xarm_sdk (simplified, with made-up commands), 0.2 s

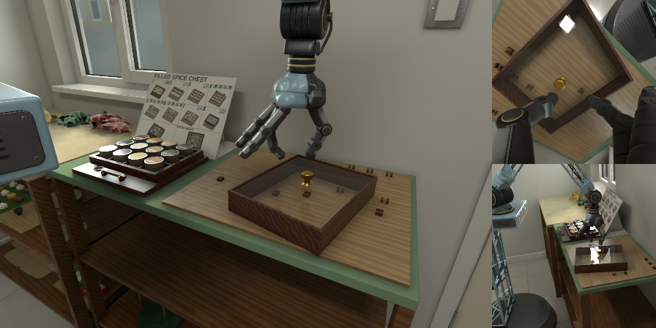R 636 -138 149, -1 0 -100, -74 67 1, 50, tips 0 -41 176, 30 120 161, 0 31 178, -30 124 157. Base. Camera 94 -457 381, 69 60 -40, 65 -76 0
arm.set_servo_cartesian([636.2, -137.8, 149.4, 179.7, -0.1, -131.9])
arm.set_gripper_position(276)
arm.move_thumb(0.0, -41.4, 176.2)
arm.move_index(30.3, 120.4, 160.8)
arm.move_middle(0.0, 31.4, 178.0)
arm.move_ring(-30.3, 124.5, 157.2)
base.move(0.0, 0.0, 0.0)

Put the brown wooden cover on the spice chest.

arm.set_servo_cartesian([653.7, -166.2, 139.3, 179.2, -0.3, -135.4])
arm.set_gripper_position(185)
arm.move_thumb(0.0, -34.4, 174.2)
arm.move_index(30.3, 124.2, 157.2)
arm.move_middle(0.0, 18.4, 175.0)
arm.move_ring(-30.3, 122.5, 159.2)
